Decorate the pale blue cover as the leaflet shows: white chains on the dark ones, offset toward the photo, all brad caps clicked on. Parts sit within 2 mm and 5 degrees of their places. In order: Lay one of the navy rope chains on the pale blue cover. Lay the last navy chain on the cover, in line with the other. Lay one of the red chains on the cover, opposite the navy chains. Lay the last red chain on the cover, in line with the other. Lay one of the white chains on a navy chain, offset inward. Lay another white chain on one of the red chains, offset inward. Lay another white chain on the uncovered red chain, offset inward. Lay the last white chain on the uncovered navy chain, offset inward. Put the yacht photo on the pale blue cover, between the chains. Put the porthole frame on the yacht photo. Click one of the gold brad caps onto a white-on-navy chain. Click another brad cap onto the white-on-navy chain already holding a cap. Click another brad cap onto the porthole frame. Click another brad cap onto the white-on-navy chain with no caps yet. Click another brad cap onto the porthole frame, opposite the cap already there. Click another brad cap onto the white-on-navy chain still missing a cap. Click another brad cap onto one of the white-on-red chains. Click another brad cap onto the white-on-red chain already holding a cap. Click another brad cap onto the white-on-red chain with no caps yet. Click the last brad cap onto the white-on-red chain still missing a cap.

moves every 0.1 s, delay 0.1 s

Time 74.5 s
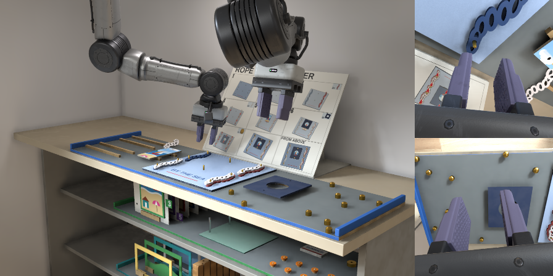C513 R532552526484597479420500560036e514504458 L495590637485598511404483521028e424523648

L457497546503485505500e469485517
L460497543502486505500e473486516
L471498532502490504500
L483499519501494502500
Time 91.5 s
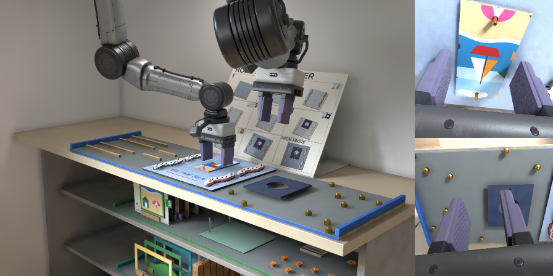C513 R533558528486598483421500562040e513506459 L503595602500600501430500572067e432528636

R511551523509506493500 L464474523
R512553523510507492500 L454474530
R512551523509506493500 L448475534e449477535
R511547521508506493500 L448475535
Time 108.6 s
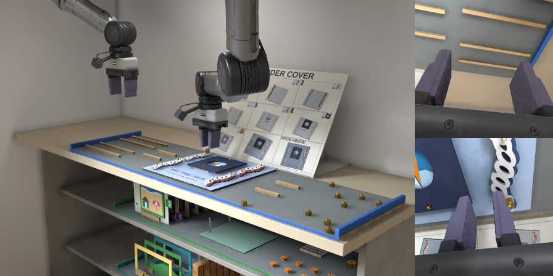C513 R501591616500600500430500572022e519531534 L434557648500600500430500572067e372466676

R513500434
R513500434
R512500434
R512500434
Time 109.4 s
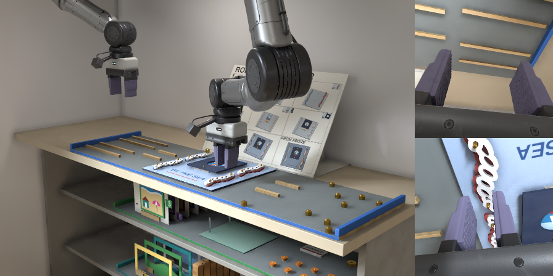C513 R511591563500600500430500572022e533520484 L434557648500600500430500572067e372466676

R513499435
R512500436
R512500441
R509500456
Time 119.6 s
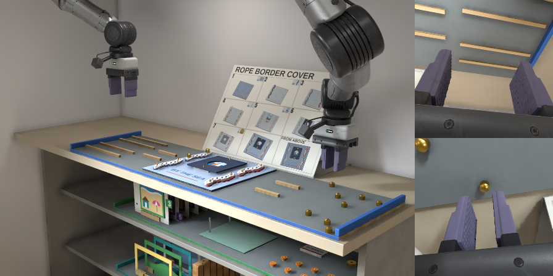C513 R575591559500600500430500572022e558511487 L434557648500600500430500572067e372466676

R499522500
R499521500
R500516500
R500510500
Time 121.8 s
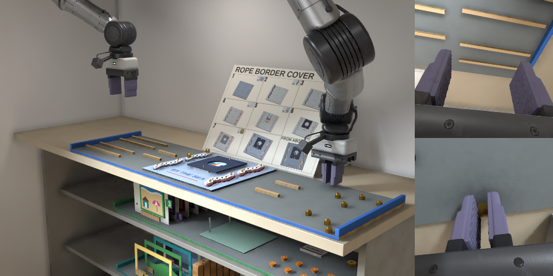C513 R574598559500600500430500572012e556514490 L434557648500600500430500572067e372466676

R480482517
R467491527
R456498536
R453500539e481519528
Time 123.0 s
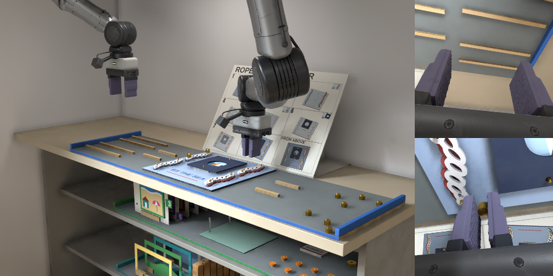C513 R523592602500600500430500572012e531530523 L434557648500600500430500572067e372466676

R468502526e483503527
R482504515
R493504506
hold
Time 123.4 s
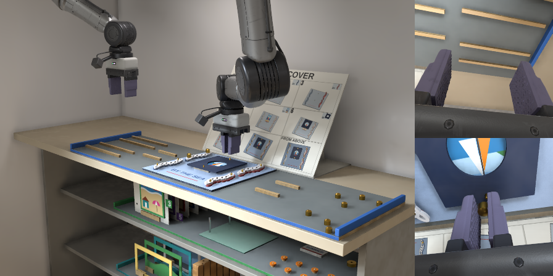C513 R514593610500600500430500572012e526531530 L434557648500600500430500572067e372466676

hold
R500500499
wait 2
R500503500
R500506499
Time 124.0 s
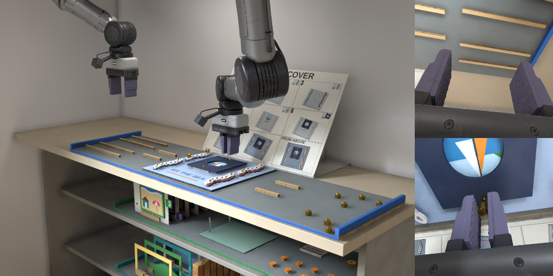C513 R514593610500600500430500572012e526531531 L434557648500600500430500572067e372466676

R500507500
R500506500
R500506500
R500507500
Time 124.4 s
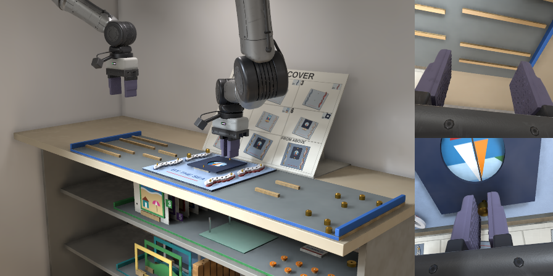C513 R514596610500600500430500572012e526531532 L434557648500600500430500572067e372466676

R500506500
R500505500
hold
hold
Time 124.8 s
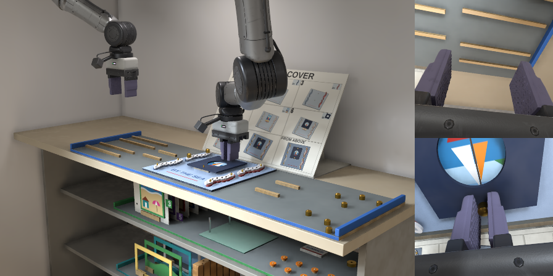C513 R514598610500600500430500572012e525531532 L434557648500600500430500572067e372466676

hold
R500502499
R500500499500500500510
hold
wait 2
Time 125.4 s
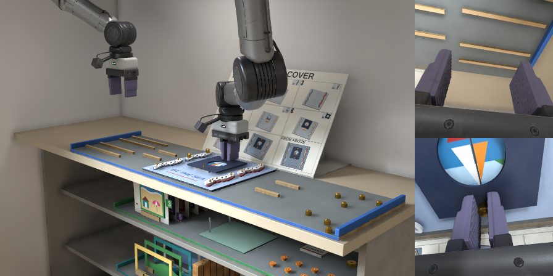C513 R514598610500600500430500572012e525531532 L434557648500600500430500572067e372466676

hold
hold
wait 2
R501494500
R503488498
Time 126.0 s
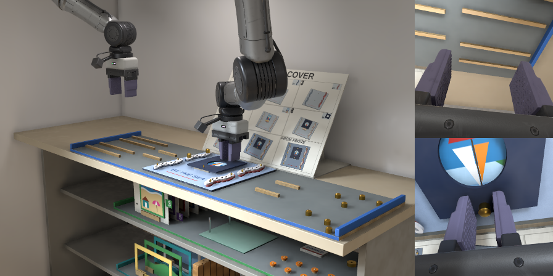C513 R514598610500600500430500572022e525531532 L434557648500600500430500572067e372466676

R511485487
R520487474
R532492461
R539497453e528491453
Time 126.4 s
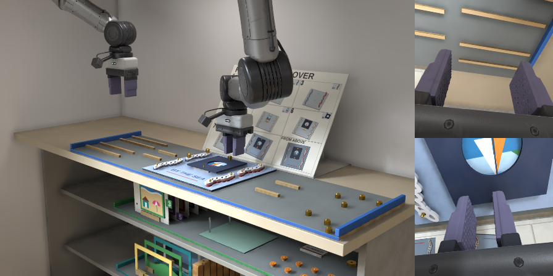C513 R518592605500600500430500572022e528530525 L434557648500600500430500572067e372466676

R542499449e530487450
R542499448e528484450
R541499449e526481452
R542499449
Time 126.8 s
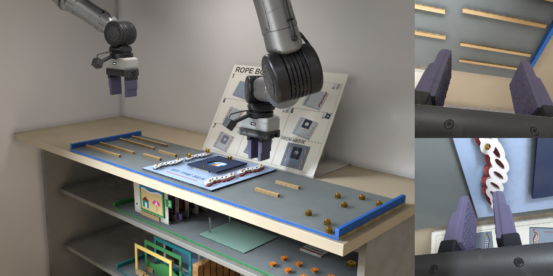C513 R534591585500600500430500572022e539526506 L434557648500600500430500572067e372466676

R543499449
R542499449
R542499449
R542499450
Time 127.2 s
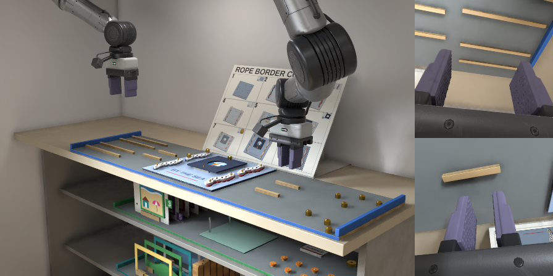C513 R551591564500600500430500572022e549516487 L434557648500600500430500572067e372466676

R541499451
R538499454
R529500464
R518500478
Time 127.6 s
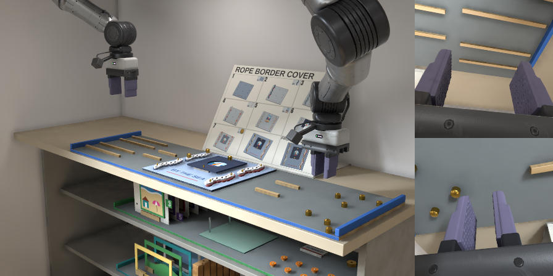C513 R567590543500600500430500572022e557503473 L434557648500600500430500572067e372466676

R507500492
R502500498
hold
hold
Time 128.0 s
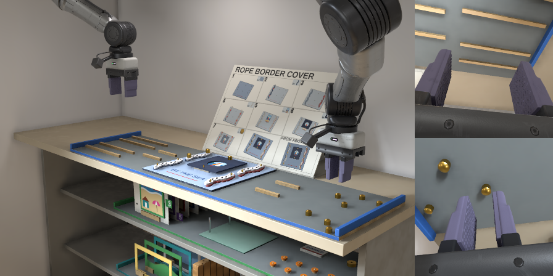C513 R572590538500600500430500572022e559499470 L434557648500600500430500572067e372466676

R500504501
R501508502
R501516503
R501522503
R501522502
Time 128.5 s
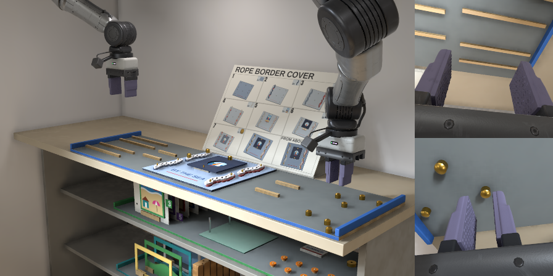C513 R573595538500600500430500572022e557503474 L434557648500600500430500572067e372466676

R500516502
R500510501
R500506500
hold
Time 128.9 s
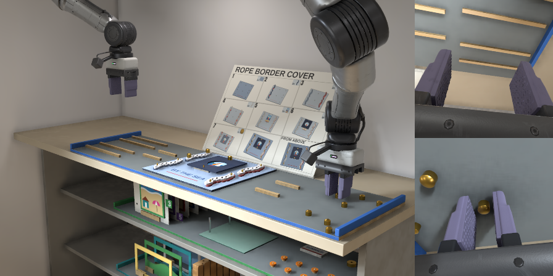C513 R573601539500600500430500572022e556505476 L434557648500600500430500572067e372466676

hold
hold
R500500500500500500478
hold
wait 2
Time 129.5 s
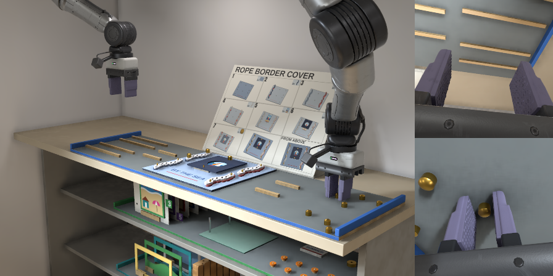C513 R573601539500600500430500572022e556506476 L434557648500600500430500572067e372466676

hold
hold
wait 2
R500493500
R499486501e506491494
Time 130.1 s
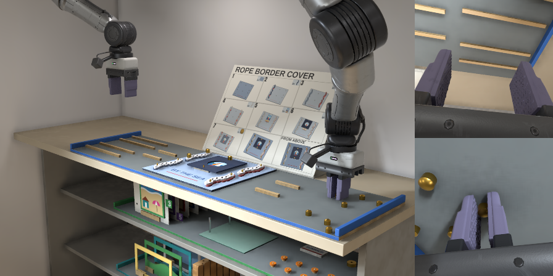C513 R573601539500600500430500572012e556506476 L434557648500600500430500572067e372466676

R496478503
R488476509
R471483520
R456494531
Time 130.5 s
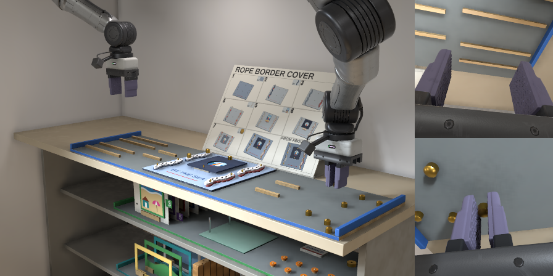C513 R569592541500600500430500572012e557503474 L434557648500600500430500572067e372466676

R446500539
R444500541
R445500541
R444500541
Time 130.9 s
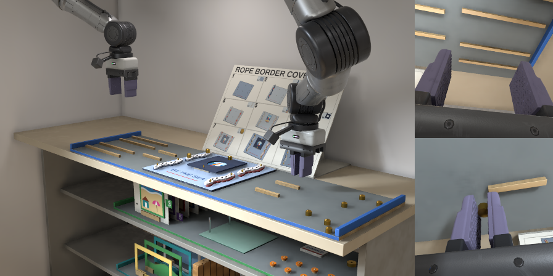C513 R551592555500600500430500572012e549512480 L434557648500600500430500572067e372466676

R443500541
R444500541e469524535
R445500541e469522537
R445500541e467519538
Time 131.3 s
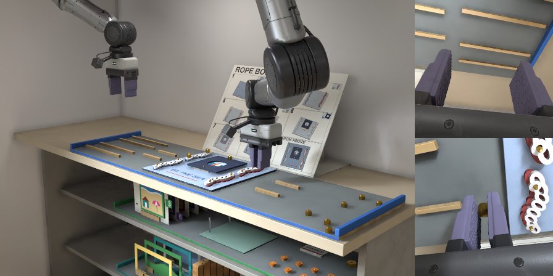C513 R528592572500600500430500572012e536523494 L434557648500600500430500572067e372466676

R444500540e464516539
R444500540e463512540
R444500541e462509542
R444499541e462506543
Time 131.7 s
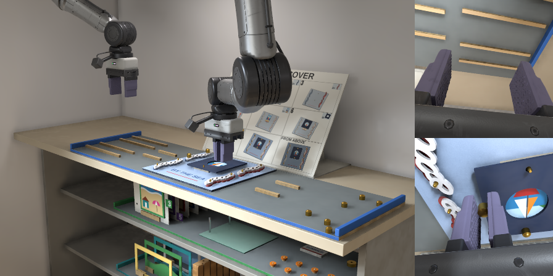C513 R506592589500600500430500572012e522530510 L434557648500600500430500572067e372466676

R445499540e463503543
R449500537e465499541
R462502527501500500500e474497531
R476504517
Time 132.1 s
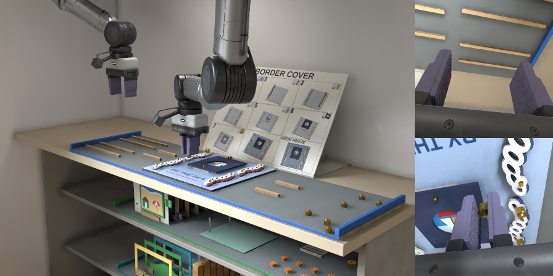C513 R481592607500600500430500572012e504531532 L434557648500600500430500572067e372466676

R490504507
hold
hold
hold
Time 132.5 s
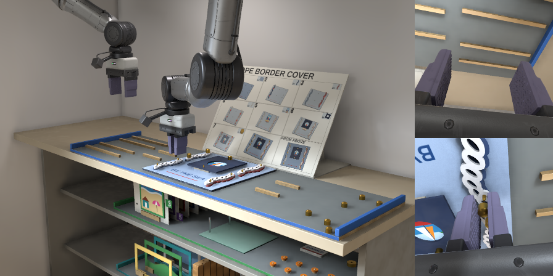C513 R477593610500600501430500572012e502531534 L434557648500600500430500572067e372466676

R500504500
R500507500
R500508501
R500507500
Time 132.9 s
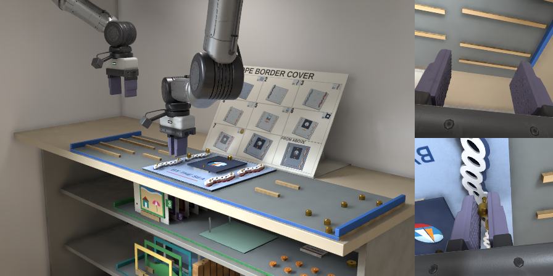C513 R477595610500600501430500572012e502531534 L434557648500600500430500572067e372466676

R500506500
R500507500
R500506500
R500505500
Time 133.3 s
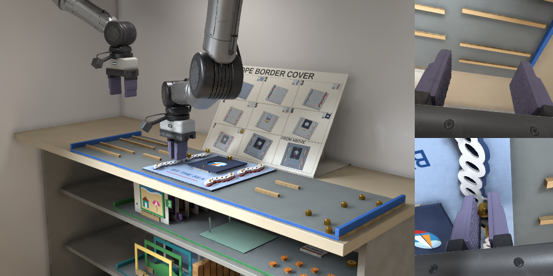C513 R477597610500600501430500572012e502531535 L434557648500600500430500572067e372466676

hold
R500504500
hold
hold
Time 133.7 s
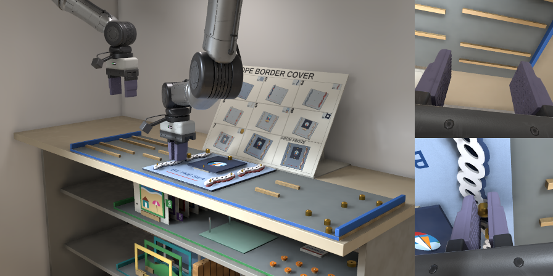C513 R477598610500600501430500572012e502530535 L434557648500600500430500572067e372466676

R500502500
R500501500500500500510
R500500500
hold
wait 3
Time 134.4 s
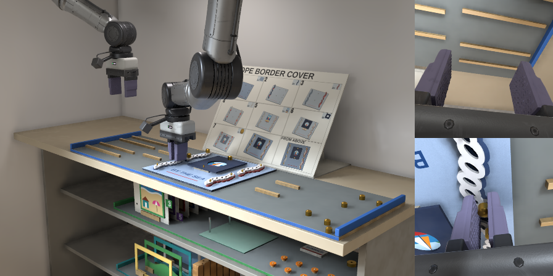C513 R477598610500600501430500572013e502531535 L434557648500600500430500572067e372466676

hold
hold
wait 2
R501494499
R502487497
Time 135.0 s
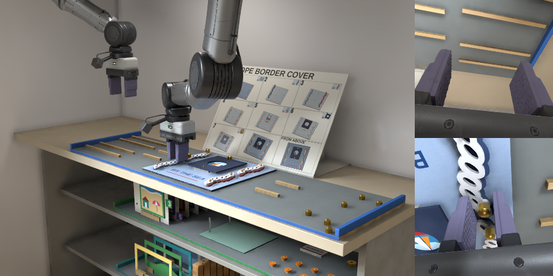C513 R477597610500600501430500572022e502531535 L434557648500600500430500572067e372466676

R510484487
R520487474
R531493459e525503457
R537497450e531500449
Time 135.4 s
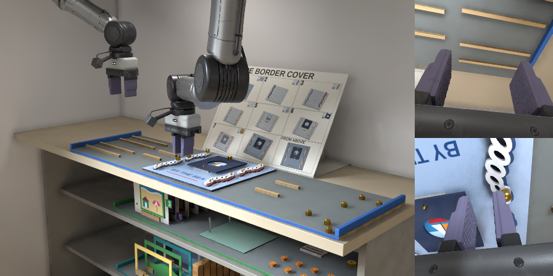C513 R482592603500600501430500572022e505531528 L434557648500600500430500572067e372466676

R541499446e534496446
R541500445
R542500445
R542500445
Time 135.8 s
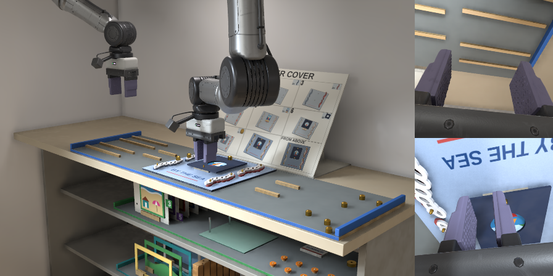C513 R501591579500600501430499572022e520528501 L434557648500600500430500572067e372466676

R542499446
R541499447e534474453
R540500446e535470456
R541500446
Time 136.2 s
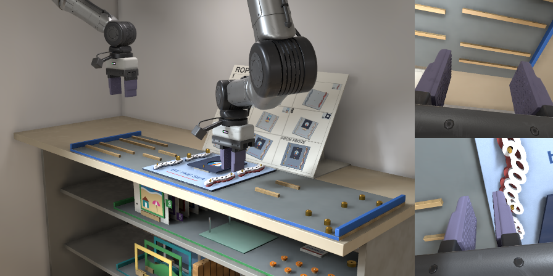C513 R515591559500600501430499572022e530521485 L434557648500600500430500572067e372466676

R541499446
R541499447
R542499447
R541499446
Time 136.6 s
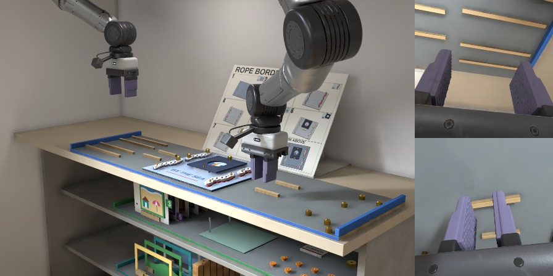C513 R534590534500600501430499572022e546502465 L434557648500600500430500572067e372466676

R540499447
R538500451
R529500464e521470490
R517499477
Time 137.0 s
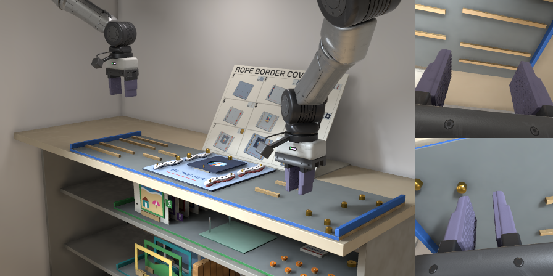C513 R548590516500600501430500572022e554489458 L434557648500600500430500572067e372466676

R507500491
R502500497
hold
hold
R500504500
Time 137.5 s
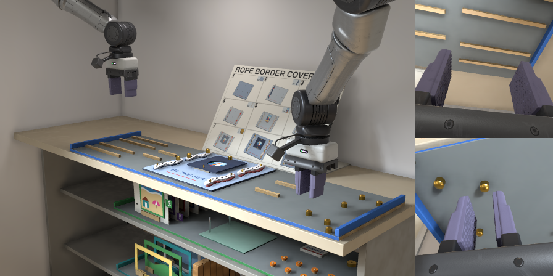C513 R550590512500600501430500572022e557484456 L434557648500600500430500572067e372466676

R500509500499500500500
R499517501
R500522501
R499521500
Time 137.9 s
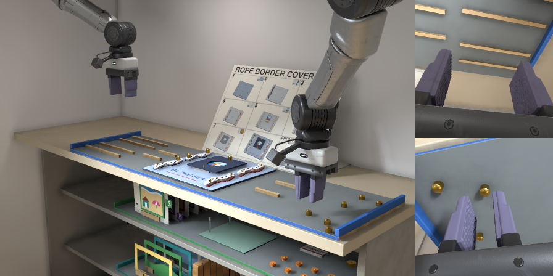C513 R551594512500600500430500572022e556487457 L434557648500600500430500572067e372466676

R500516499
R500510499
R500506500
hold
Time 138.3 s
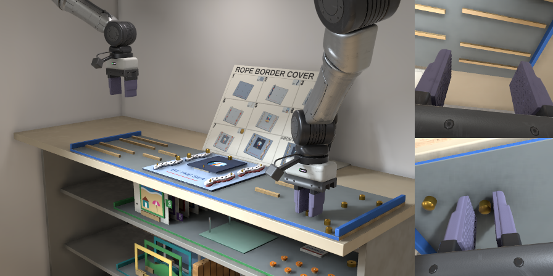C513 R550601512500600500430500572022e553492459 L434557648500600500430500572067e372466676

hold
R500500500500500500478
hold
hold
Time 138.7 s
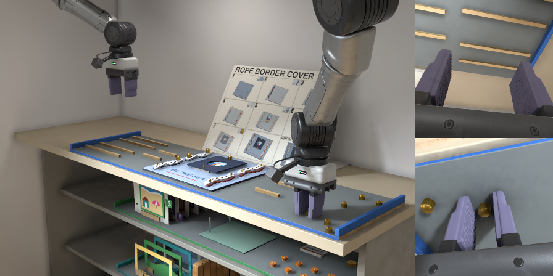C513 R550601512500600500430500572020e553492460 L434557648500600500430500572067e372466676

hold
hold
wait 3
R500494500
R500487501
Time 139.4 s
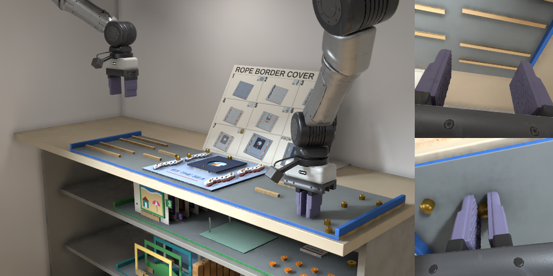C513 R550601512500600500430500572012e553492460 L434557648500600500430500572067e372466676

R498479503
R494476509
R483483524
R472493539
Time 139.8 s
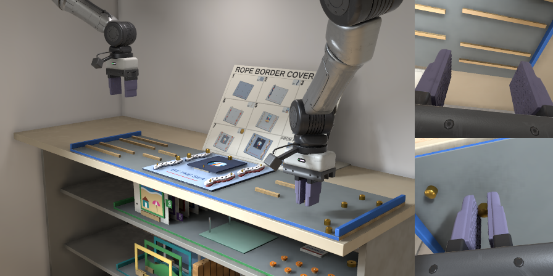C513 R549594513500600500430500572012e555488458 L434557648500600500430500572067e372466676

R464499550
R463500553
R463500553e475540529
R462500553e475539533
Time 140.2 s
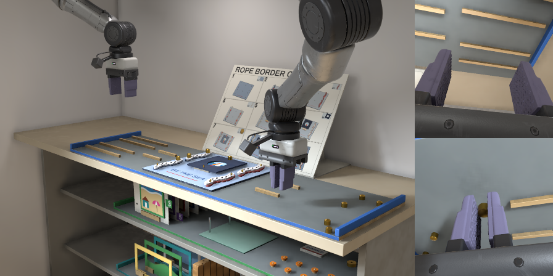C513 R537592532500600500430500572012e547501464 L434557648500600500430500572067e372466676

R462500553e473538536
R462500554e471536540
R462500554e470532543
R462500554e470529545
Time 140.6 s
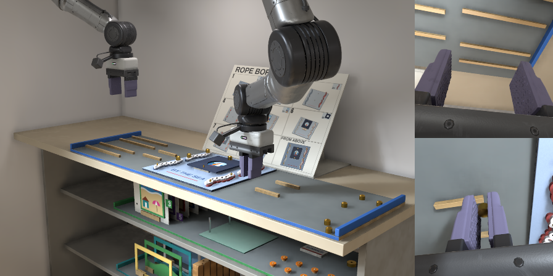C513 R521592554500600500431500572012e536517479 L434557648500600500430500572067e372466676

R462500552e470526547
R462500552e471522548
R464500552e471517549
R466501548e473513547
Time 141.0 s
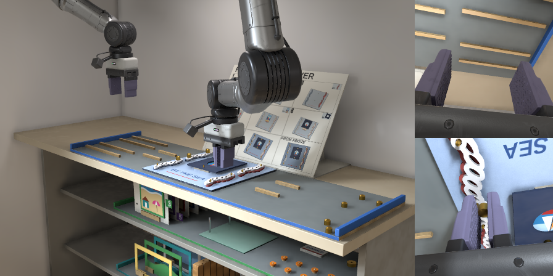C513 R504592578500600500430500572012e521529504 L434557648500600500430500572067e372466676

R474502536e480508536
R484504521
R494504509
hold
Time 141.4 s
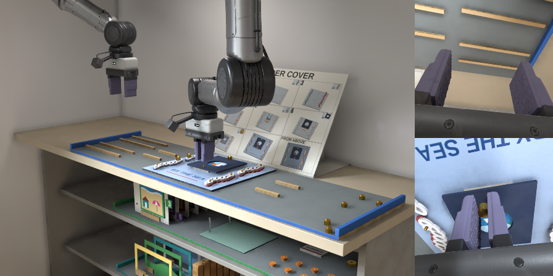C513 R495593591500600500430501572012e516531514 L434557648500600500430500572067e372466676

R500500500
hold
hold
hold
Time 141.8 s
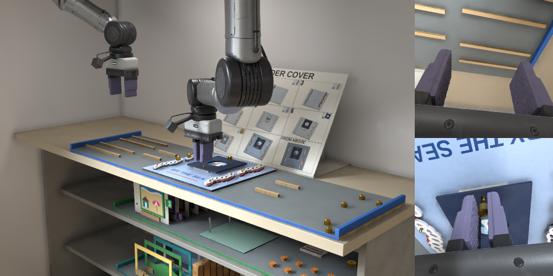C513 R495593592500600500430500572012e515531515 L434557648500600500430500572067e372466676

R500503500
R500507500
R501508500
R501507500
R500506500
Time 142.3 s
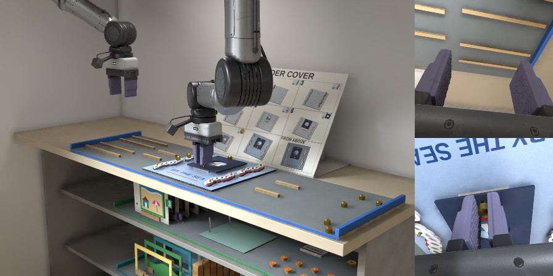C513 R495596592500600500430500572012e515531515 L434557648500600500430500572067e372466676

R500506500
R500506500
R500505500
R500505500
